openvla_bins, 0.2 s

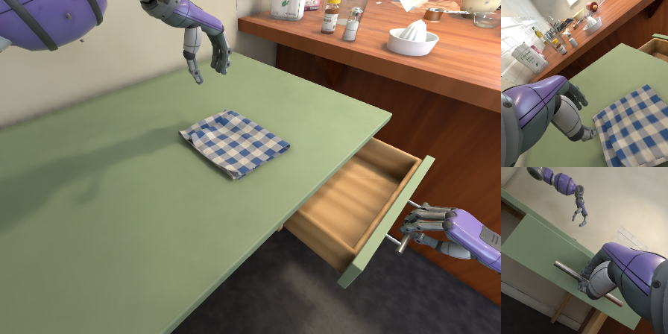R 328 132 469, -50 13 86, -50 -85 -16, 0, tips 15 40 122, 21 52 125, 4 50 124, -13 53 122. L -84 -199 474, 3 68 74, -69 54 -47, 45, tips 15 -17 124, 21 -77 125, 4 -77 125, -13 -78 122. Base. Head 6 46. Camera 1149, 0 -70 -72

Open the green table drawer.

136 134 123 128 128 128 0 128 128 128 128 129 129 128 128 128 128 128 128 128 128 128 128 128 128 121 128 128 128 128 128 128 128 128 128 128 128 128 128 128 128 128 128
